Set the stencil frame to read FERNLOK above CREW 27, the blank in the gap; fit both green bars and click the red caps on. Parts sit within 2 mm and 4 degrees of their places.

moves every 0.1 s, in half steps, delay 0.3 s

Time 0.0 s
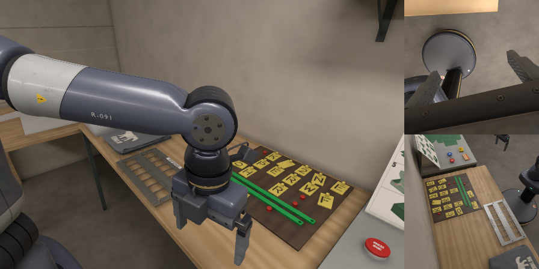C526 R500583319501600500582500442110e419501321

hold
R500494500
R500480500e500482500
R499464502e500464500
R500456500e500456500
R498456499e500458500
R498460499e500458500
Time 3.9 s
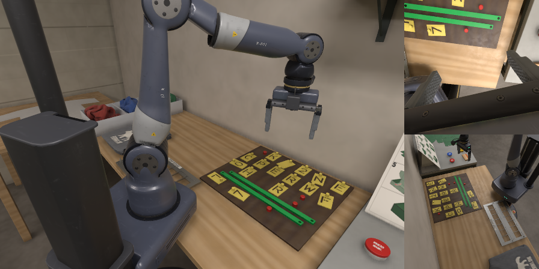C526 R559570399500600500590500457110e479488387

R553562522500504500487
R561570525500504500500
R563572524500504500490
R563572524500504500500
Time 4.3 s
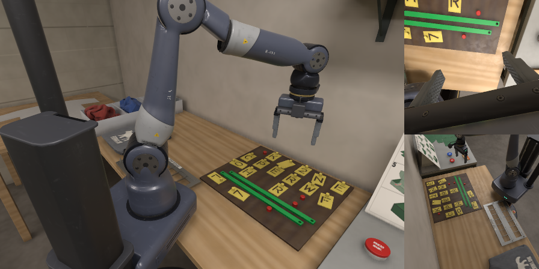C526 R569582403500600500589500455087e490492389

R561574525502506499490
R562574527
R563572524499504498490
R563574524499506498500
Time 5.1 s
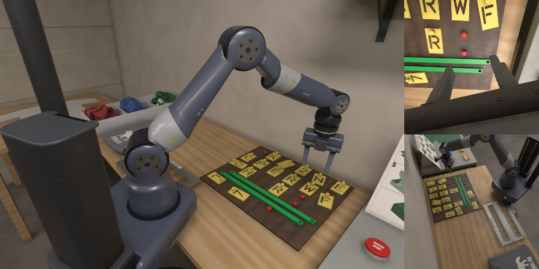C526 R596613414500600500586500449050e524515398

R557574523502504499492
R556576522502504499500
R548570518500504497500
R530558512
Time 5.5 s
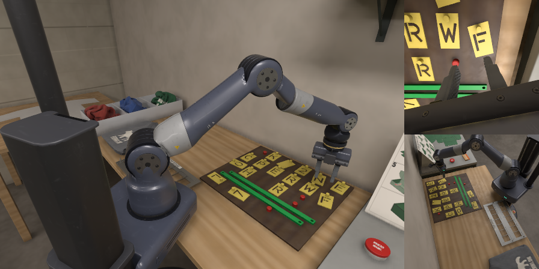C526 R611632420499600500584501446033e537534402

R512538506
R503518500
R499504498500500500500
hold
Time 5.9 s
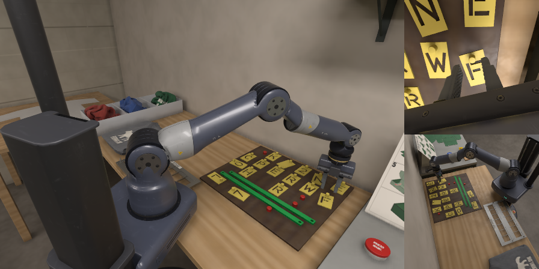C526 R617643422500600500583500445033e543549404

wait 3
R497496500
hold
R497496500
hold
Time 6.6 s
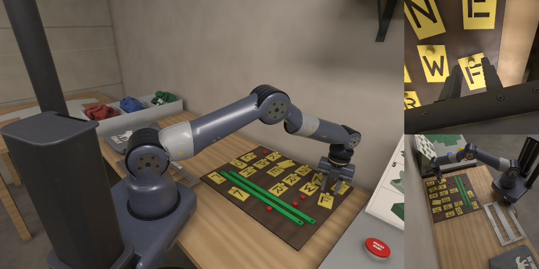C526 R617644422500600500583500445033e543549404

hold
hold
R497508500
R499518498
R499522498
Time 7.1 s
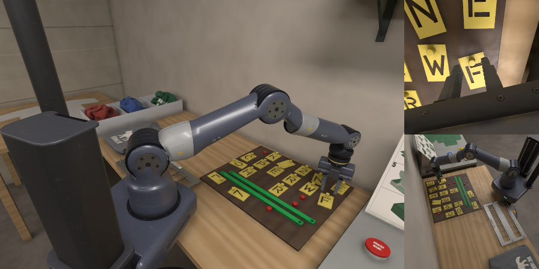C526 R617643422500600500583500445033e543549404

R500518500
R498512501
hold
hold
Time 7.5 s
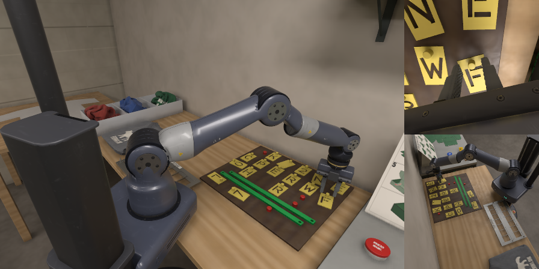C526 R617647422500600500583500445033e544552404

R499498498500500500473
hold
hold
hold
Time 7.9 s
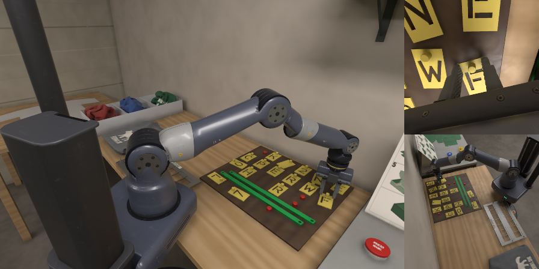C526 R617648423500600500583500445033e544552404

R497498500
hold
R497494500
R497476500
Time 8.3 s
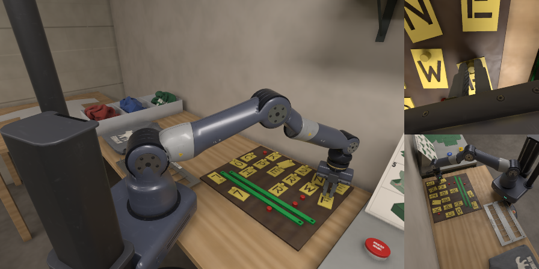C526 R617648422500600500583500445011e544552404

R491458502
R466448515500502500500
R434446530500504500500
R412458540500504500500
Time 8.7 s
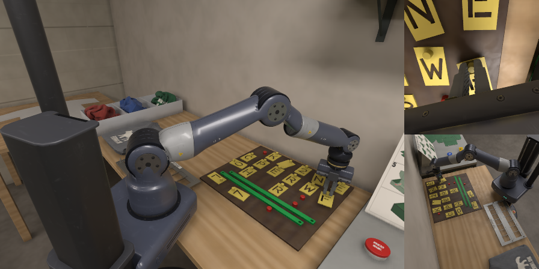C526 R617644423500600500583500445011e543549404

R401476543500504500500
R398490546500504500500
R398494546501504502500
R400498544501504502500
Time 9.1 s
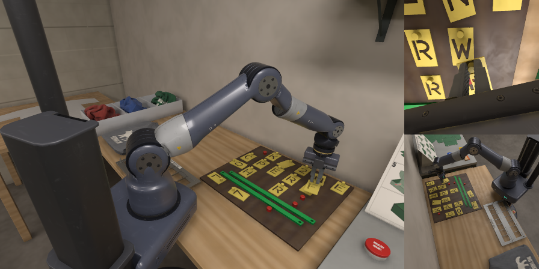C526 R600636430501600500582500442011e533530408

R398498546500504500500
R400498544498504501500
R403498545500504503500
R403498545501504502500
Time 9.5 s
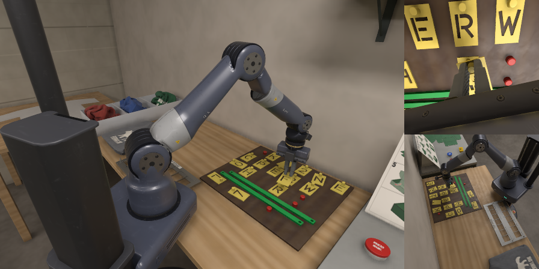C526 R577635441501600500580499440011e522518414

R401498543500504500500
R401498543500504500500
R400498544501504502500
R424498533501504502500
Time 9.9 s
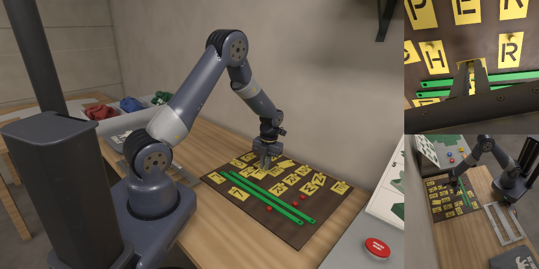C526 R555635451500600500578499437002e511512420

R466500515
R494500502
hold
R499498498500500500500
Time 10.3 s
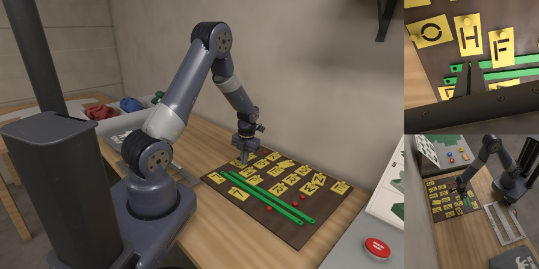C526 R540635458500600500576500435002e503508424

R500500497500500500530
R515500493
R533500487500502500500
R552500476500504500500
R569500471500506500500
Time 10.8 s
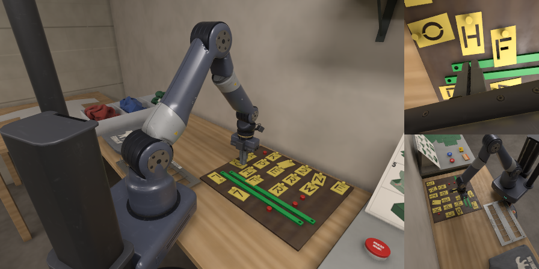C526 R540635457500600500576500435009e504509424

R558506474
R536512484
R515508493
R505502496502502499500
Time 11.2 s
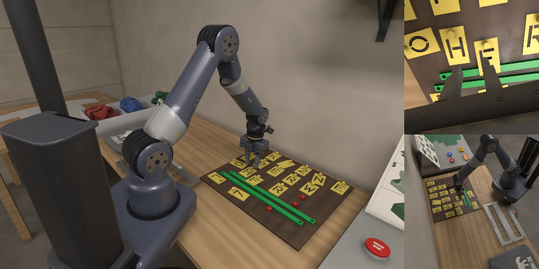C526 R552636452500600500574500433032e511512421

hold
hold
hold
hold
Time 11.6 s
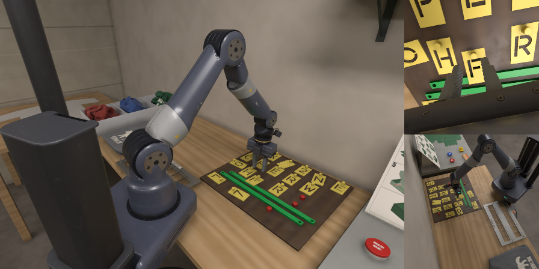C526 R556637451500600501573500432032e512513421

hold
R500500500
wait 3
R502512499495504504500
R503526498492508509500
R505534496490510513500
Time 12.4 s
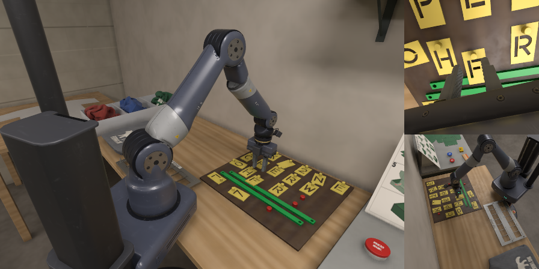C526 R556637451500600501573500432032e513513421

R505532496492510512500
R500526497495506507500
R498518497
R496516498
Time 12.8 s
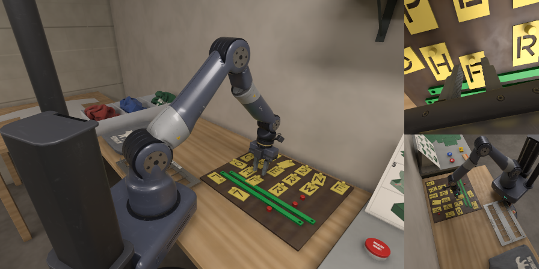C526 R557644451492599494568501427032e518521424

R497514500
R499508498
hold
hold
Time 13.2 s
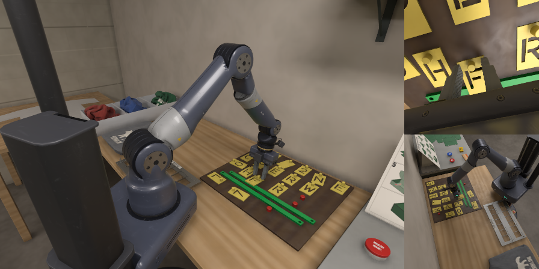C526 R557648451491599493568501426032e520523425

R499498498500500500474
hold
hold
hold
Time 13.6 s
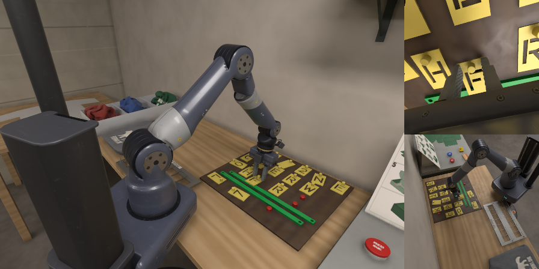C526 R557648450491599493568501426023e520523425

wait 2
R500496500
R500484500
R501466502502500499500
R502444503507500489500
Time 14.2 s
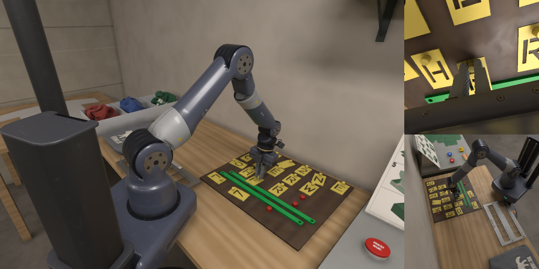C526 R557648450491599493568501426011e520523425

R504432502513500482500
R503454500510500487500
hold
hold
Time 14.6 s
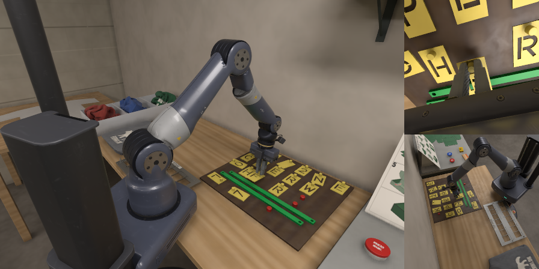C526 R557639451496600497568500427011e514515421

hold
R481498508
R458498518
R431498529
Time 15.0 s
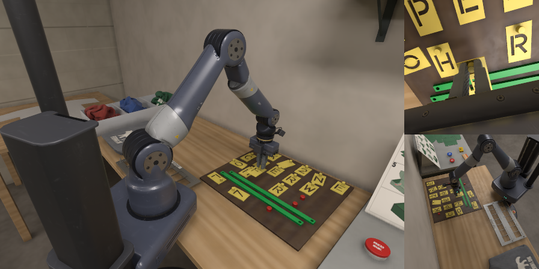C526 R558636451500600500568500426011e513513420

R412498537
R404498541500502500500
R400500542
R400498542
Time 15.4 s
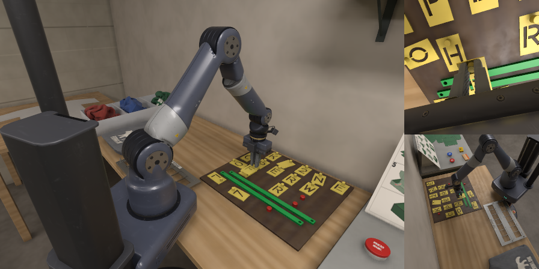C526 R547636456500600500568500426011e506510424

R403498542
R401498543
R401500543
R400500542
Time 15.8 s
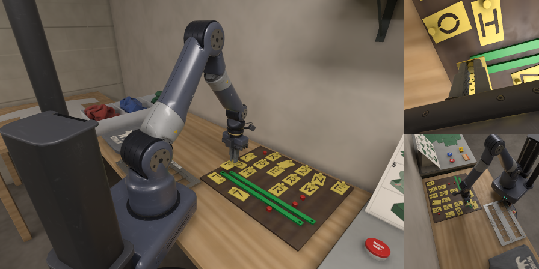C526 R525635466500600500567500426011e494507430

R402498540501502502500
R403498542
R403498545
R403500542
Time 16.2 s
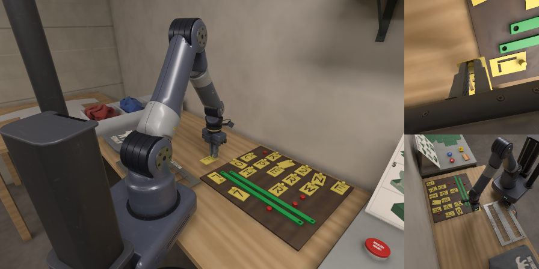C526 R502636475500600500567500426011e482506436

R400500542
R403500542500502500500
R401498543
R401498543
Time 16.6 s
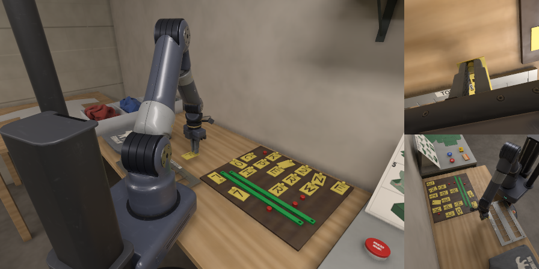C526 R481636485500600500566500425011e470506441

R403500542
R404502541
R406502542
R406506542501502502500
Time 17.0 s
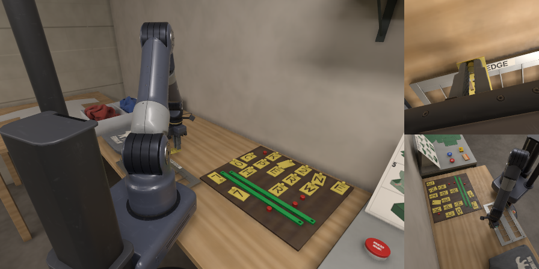C526 R458636495501600500566499425011e457510445

R413512536
R442522523
R476528509
R497518502
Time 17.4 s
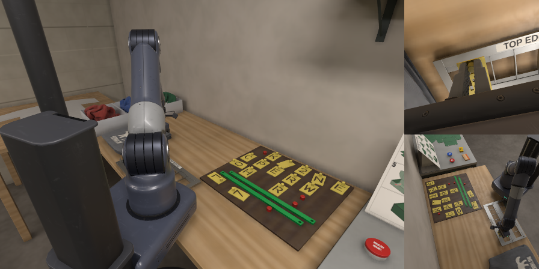C526 R437637504500600500565500424011e446516450

R502506499
hold
hold
hold
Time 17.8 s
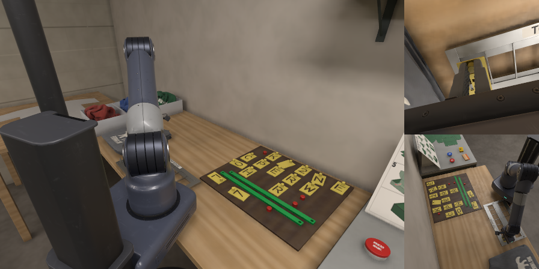C526 R432642506500600500565500424011e444519453

hold
R502498496
hold
R503498498
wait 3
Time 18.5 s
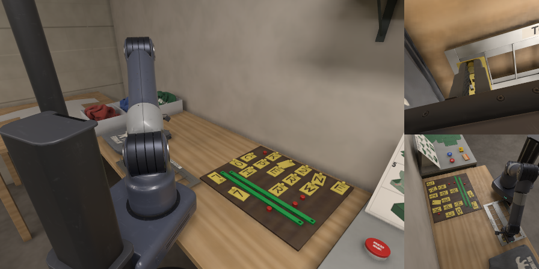C526 R432642506500600500565500424011e444519453

R499506496
R496516495500498500500
R496520495
R498520494
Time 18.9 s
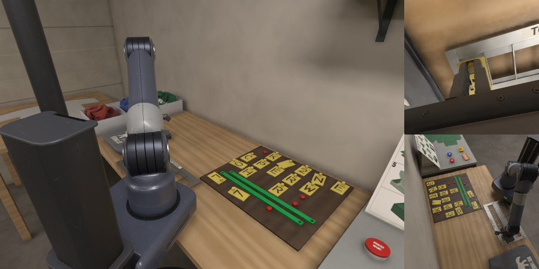C526 R432642506500600500565500424011e444519453

R499516496503500507500
R500510497507500512500
R506502498
R507500497
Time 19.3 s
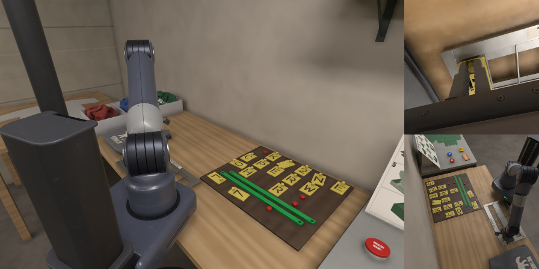C526 R431647505498600501566502425011e444521455

R504502499496500495500
R503504498493498488500
R503504498
hold
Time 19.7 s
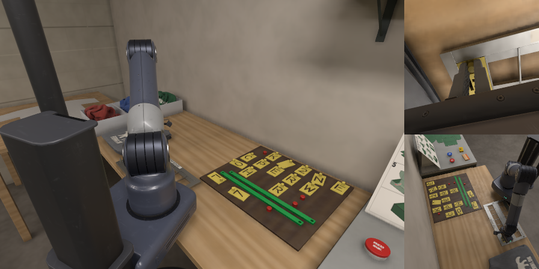C526 R432648505496600502566504425011e445522455

hold
R503500498499500498515
hold
hold
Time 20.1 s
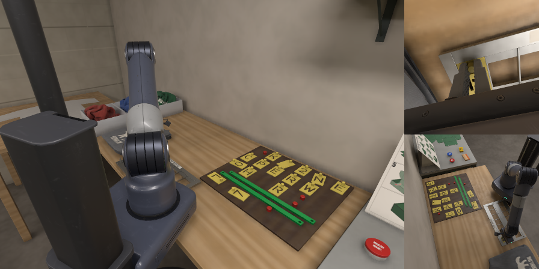C526 R432648505499600500566501425011e443523455

hold
R500488497502500499506
R500470497
R516454495501494502500
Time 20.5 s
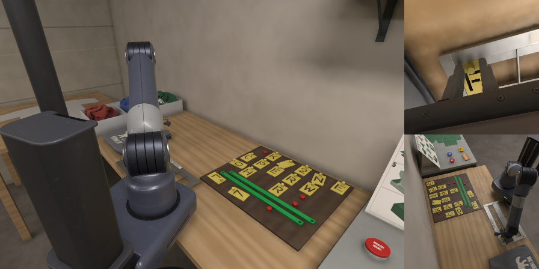C526 R432648505500600500566500425026e443523456

R544448491501480502500
R566456486500470500500
R573472482500466500500
R577484482500464500500
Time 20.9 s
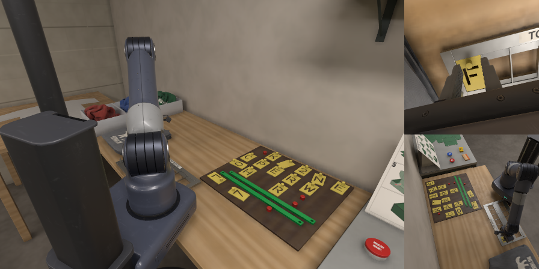C526 R436640504500600501571501430032e447517451

R577490482500464500500
R577494482500464500500
R577498482499464498500
R576498483499464498500
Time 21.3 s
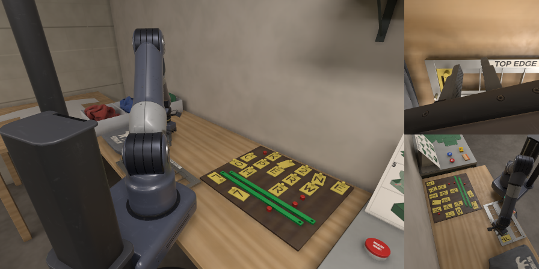C526 R453636501500600501587501452032e456512448

R577498482500464500500
R577498482500464500500
R577498482500464500500
R577500482500464500500
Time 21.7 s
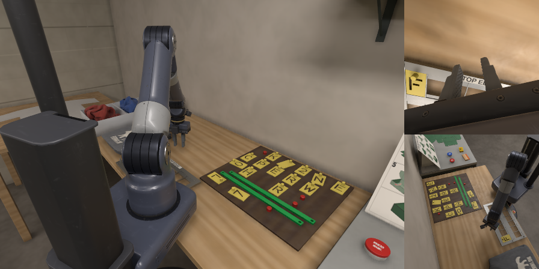C526 R470635497500600500597500477032e465510446

R576500483500464500500
R576498483500464500500
R575498481500464500500
R577500482500464500500
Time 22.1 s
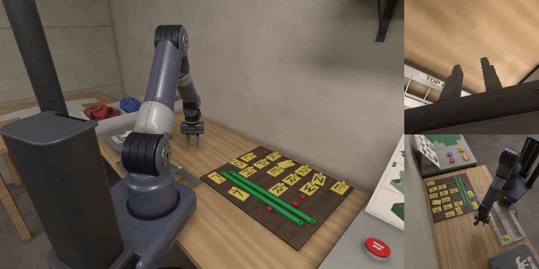C526 R487636494499600500600501505032e475510444

R576500483502464499500
R577500482502464499500
R577500482499464498500
R577502482499464498500
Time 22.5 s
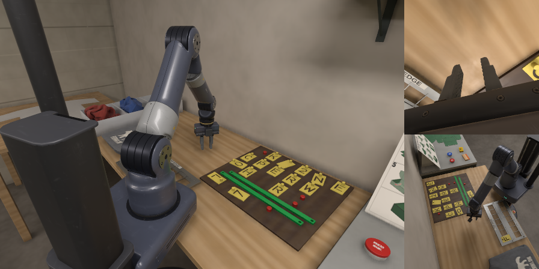C526 R504636490499600500595501532032e484511442

R576506483500464500500
R573512482500464500500
R570520482502464499500
R557526485502472499500
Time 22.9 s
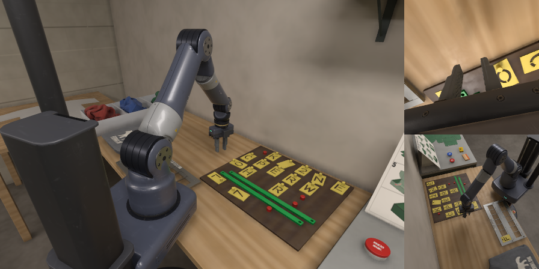C526 R521636487499600500582501557032e493514440

R531532491500486500500
R513526497500494500500
R503512498
hold
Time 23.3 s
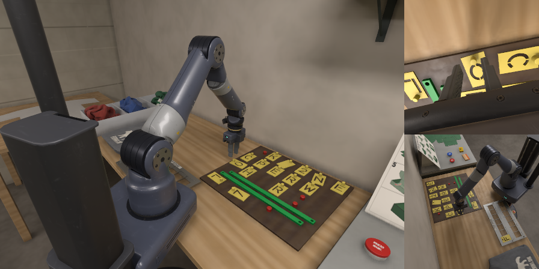C526 R533642484499600500569501572032e501520441

hold
hold
hold
hold
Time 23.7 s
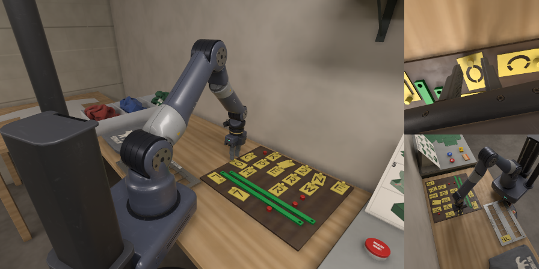C526 R534644484499600500569500573032e502521441

R497498500
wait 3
R499508498
R496518498
R496520498
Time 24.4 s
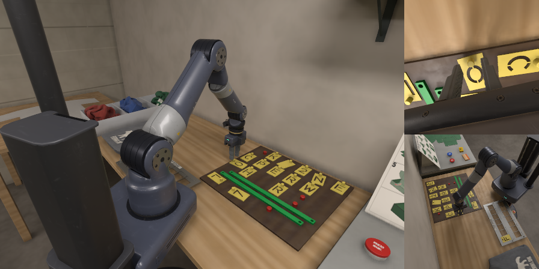C526 R533644484499600500569500573032e502521441

R496516498
R498508497
hold
R499500498
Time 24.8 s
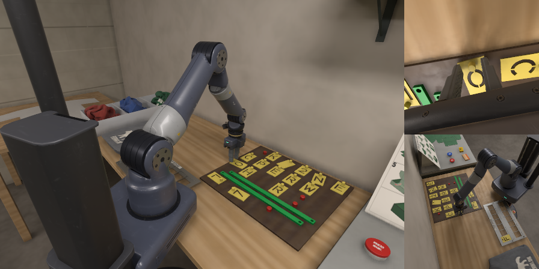C526 R533648484499600500569500573032e503523443

R499500498500500500475
hold
hold
hold
hold
